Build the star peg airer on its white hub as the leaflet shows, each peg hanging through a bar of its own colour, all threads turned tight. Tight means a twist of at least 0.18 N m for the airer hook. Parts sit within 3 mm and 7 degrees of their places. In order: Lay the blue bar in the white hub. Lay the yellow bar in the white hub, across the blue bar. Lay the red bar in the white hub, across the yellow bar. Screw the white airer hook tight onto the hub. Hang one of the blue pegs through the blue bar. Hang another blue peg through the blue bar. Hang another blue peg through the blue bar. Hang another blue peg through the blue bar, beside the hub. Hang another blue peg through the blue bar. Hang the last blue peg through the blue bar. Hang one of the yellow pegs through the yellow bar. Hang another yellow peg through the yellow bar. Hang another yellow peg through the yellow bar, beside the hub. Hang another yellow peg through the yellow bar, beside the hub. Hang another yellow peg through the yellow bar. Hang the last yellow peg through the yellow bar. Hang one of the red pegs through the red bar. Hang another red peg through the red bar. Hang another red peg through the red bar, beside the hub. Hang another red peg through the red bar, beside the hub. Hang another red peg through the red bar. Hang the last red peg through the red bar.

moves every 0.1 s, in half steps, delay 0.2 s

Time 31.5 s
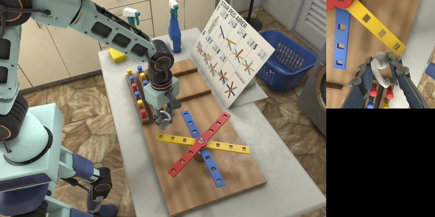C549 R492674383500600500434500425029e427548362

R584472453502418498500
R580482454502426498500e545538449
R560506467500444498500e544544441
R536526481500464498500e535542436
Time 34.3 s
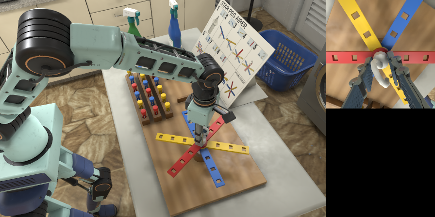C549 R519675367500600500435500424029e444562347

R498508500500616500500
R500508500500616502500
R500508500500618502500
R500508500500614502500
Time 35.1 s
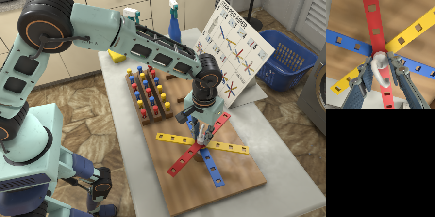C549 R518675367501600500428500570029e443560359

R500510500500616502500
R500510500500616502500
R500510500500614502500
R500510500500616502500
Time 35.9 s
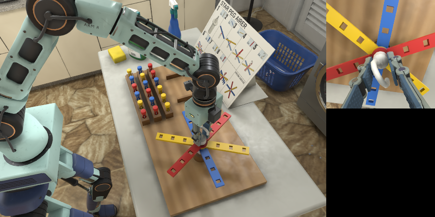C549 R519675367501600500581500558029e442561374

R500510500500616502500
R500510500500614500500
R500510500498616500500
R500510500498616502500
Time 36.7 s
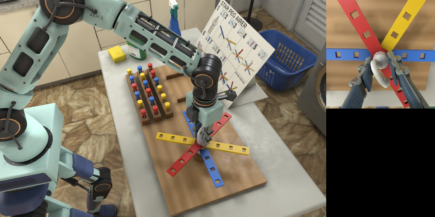C549 R519675367500600501543500410029e443566388

R500510498498542500500
R500510498500514500500
hold
hold
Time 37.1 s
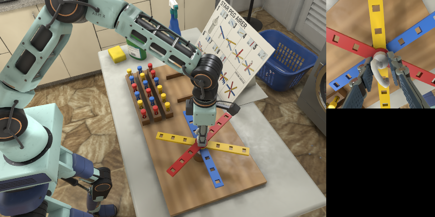C549 R518675367501600500489500401029e443568392

R500508500
R500504500
hold
hold
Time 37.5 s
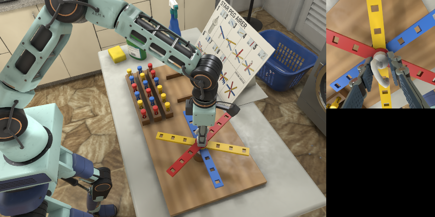C549 R519675367500600501488501401029e443568392

R500504500498500500532
hold
hold
hold
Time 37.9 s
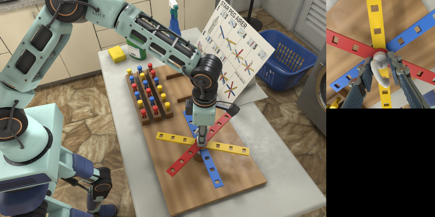C549 R519675367500600500488500401040e443569393

hold
hold
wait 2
R500500500500472500500
R498500502500438500500
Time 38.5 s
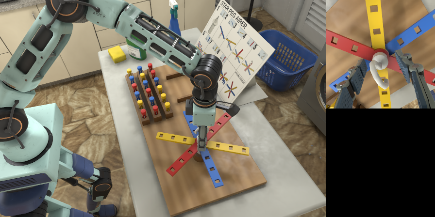C549 R519675367500600500488500401062e443569393

R498500502502412500500
R500500502502396500500
R500498500500386500500
R500498500500386500500
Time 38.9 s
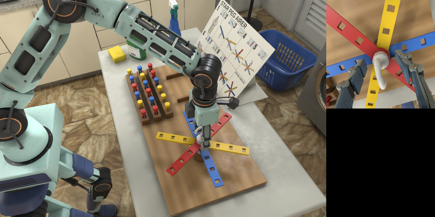C549 R518675367500600500538500408062e443566387

R500498500502388500500
R500498498502388500500
R500498500500386498500
R500500500500388498500
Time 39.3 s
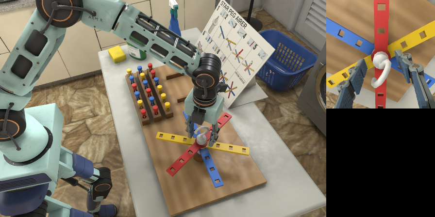C549 R518675367500600500592500460062e443563382

R500500500502386500500
R500500500502386500500
R500500500500386500500
R500500500500386500500
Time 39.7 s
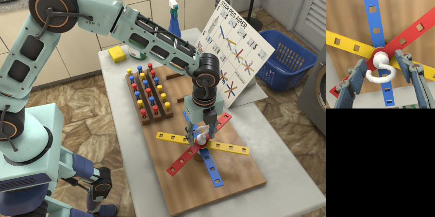C549 R518675367500600500584500554062e442561373

R500500500502386500500
R500500500502386500500
R500500500500384500500
R500500500500386498500
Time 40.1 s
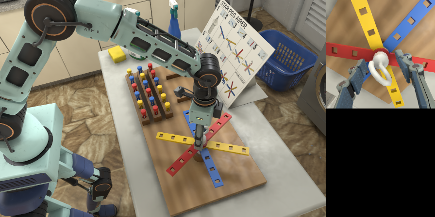C549 R518675367500600500524500597062e443560367

R500500500502388500500
R500498500502388500500
R500500500500386500500
R498500500500386498500
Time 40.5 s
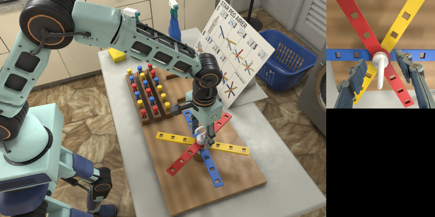C549 R518675367500600500441500580062e443560360

R500500500502386498500
R500500500500388500500
R500502500500388500500
R500502500500386500500
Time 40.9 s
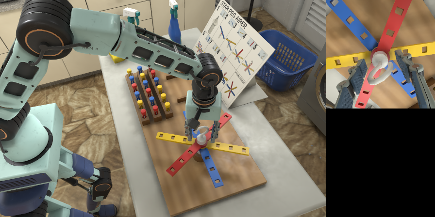C549 R518675367500600500400500495062e444561352

R500502498502388500500
R502500500502386500500
R500502500500386498500
R500502500500392498500
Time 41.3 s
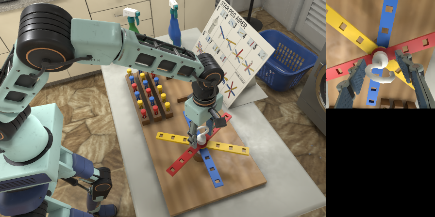C549 R518675367500600500431500428062e444563346

R500500500502406500500
R500500500502428500500
R500502500500460500500
hold
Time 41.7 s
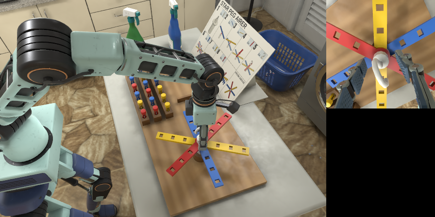C549 R518675367500600500512500401062e445566338

hold
hold
R500500500500500500461
hold
hold
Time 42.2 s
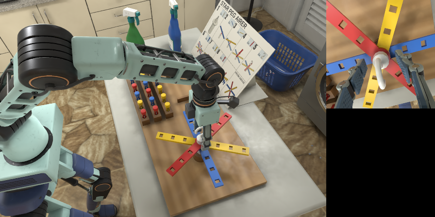C549 R518675367500600500523500403062e445566338

hold
hold
hold
hold
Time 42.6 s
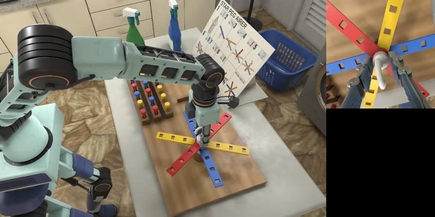C549 R518675367500600500523500403031e445566338

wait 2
R500502500500502500500
R500502500500508500500
R500504500500530500500
R500504500500556500500
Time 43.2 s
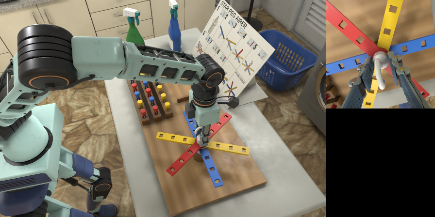C549 R518675367500600500522500402031e445566338

R500504500500584500500
R500504500500604500500
R500504500500612502500
R500504502498616502500
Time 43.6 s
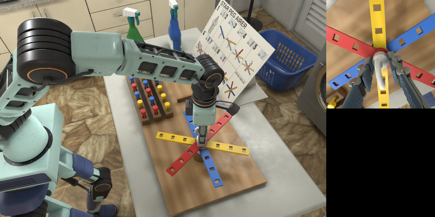C549 R518675367500600500482500402031e445565341

R500504502498616502500
R500504500498616502500
R498504500498614502500
R498504500498614502500
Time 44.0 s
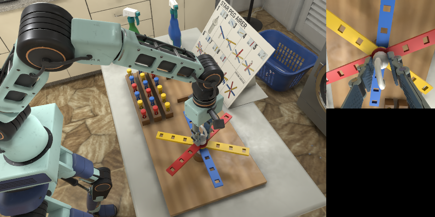C549 R519675367500600500413501450031e444562348

R498504500498616502500
R498504500500614502500
R498504500500614502500
R498504502501616504500
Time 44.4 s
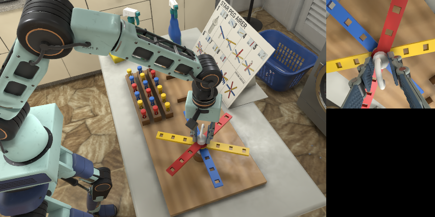C549 R519675367501600500410501544031e443560357

R498504502501616504500
R498504502500616502500
R498504502500616502500
R498504502500614502500
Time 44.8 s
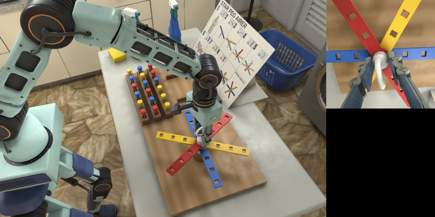C549 R519675367501600500465501594031e443560363

R498504502502616502500
R498504502502616502500
R500504502500616502500
R500504502500616502500
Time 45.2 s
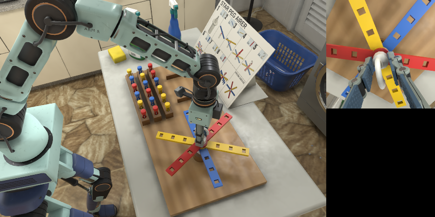C549 R518675367500600500559500581031e443561372

R498504500500618500500
R498504500500614500500
R500504502498614500500
R500504502498616502500
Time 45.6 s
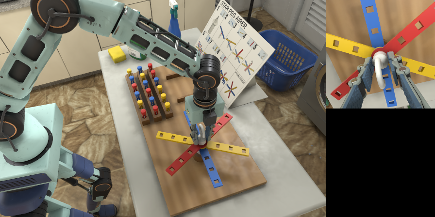C549 R518675367500600500598500518031e443562377

R498504500500614502500
R498504500500614500500
R498504502498614502500e501522544
R500504502498612502500
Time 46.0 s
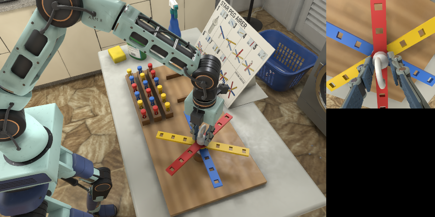C549 R518675367500600501577500436031e443564384

R500504502498596502500
R500504500500572502500
R500504500500544502500
hold
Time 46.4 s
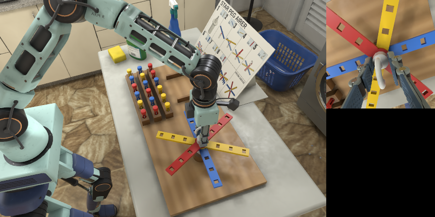C549 R518675367500600500501500400031e443569393

hold
hold
R498502500500500500531
hold
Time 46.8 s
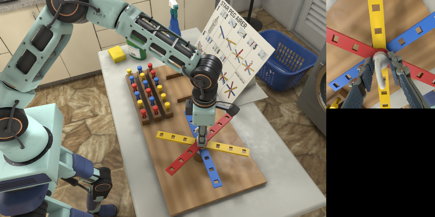C549 R518675367500600500488500401031e443569393

R500502500
hold
hold
hold
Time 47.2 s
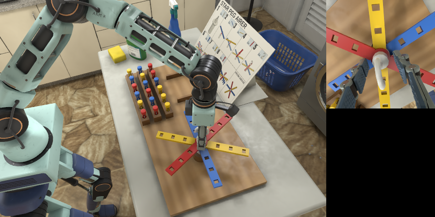C549 R518676367500600500488500401060e443569393

R500498500500484500500
R500496500500456500500
R500496500500428500500
R500498500500404500500
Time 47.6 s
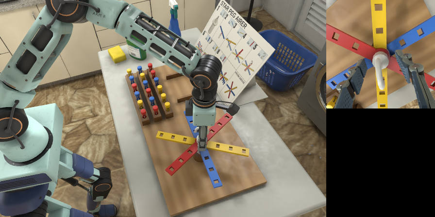C549 R518675367500600500498500400062e443569393

R500498500500390500500
R500498500502386500500
R500500500502388500500
R500498500502386498500
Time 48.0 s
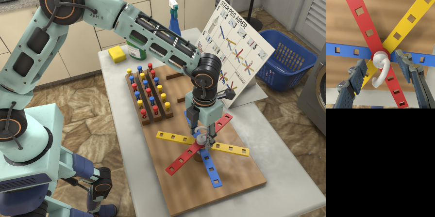C549 R518675367500600500566500425062e442566387

R500498502500386498500
R500498500500384500500
R500500500500386500500
R502500500502386500500
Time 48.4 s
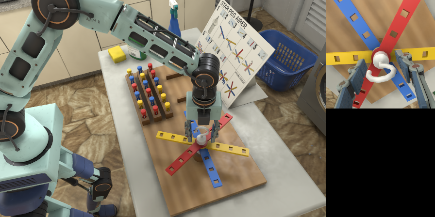C549 R518675367500600500600500502062e442562380

R500500500502388500500
R500500500500388500500
R500500500500386500500
R500500500502386500500
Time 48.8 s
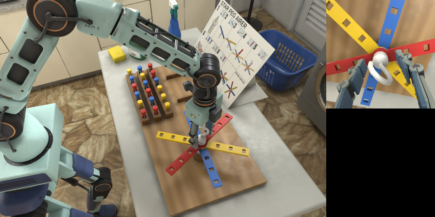C549 R518675367500600500553500585062e443561371

R500500500502384500500
R500500500500388500500
R500500500500388498500
R498500500502388500500
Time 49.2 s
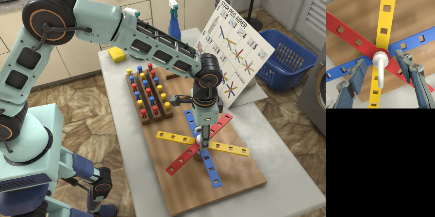C549 R519675367500600500480500598062e443560365

R498500500502386500500
R500500500500384500500
R500500500500386498500
R502500500502386498500
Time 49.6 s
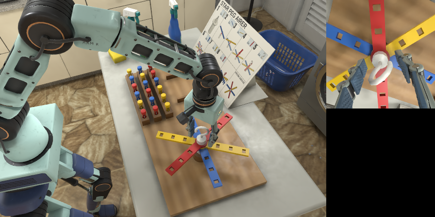C549 R518675367500600500412500548062e443560358

R500502500500386500500
R500502500500386500500
R500502500502386500500
R500500498502388500500
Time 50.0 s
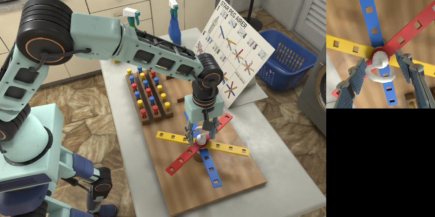C549 R518675367500600500412500453062e444562349

R500502500500388498500
R500502502500386498500
R500502500500396500500
R500500500502414500500
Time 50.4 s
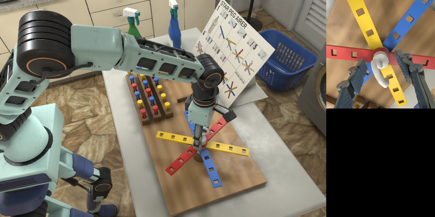C549 R518675367500600500468500405062e445564344

R500500500502444500500
R500500500500476500500
hold
hold
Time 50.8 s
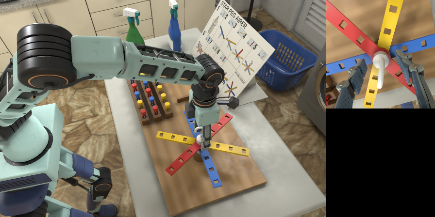C549 R518675367500600500522500403062e445566338

hold
R500500500500502500461
hold
hold
hold
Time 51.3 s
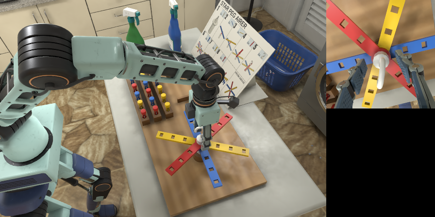C549 R518676367500600500523500403054e445566338

hold
hold
hold
hold
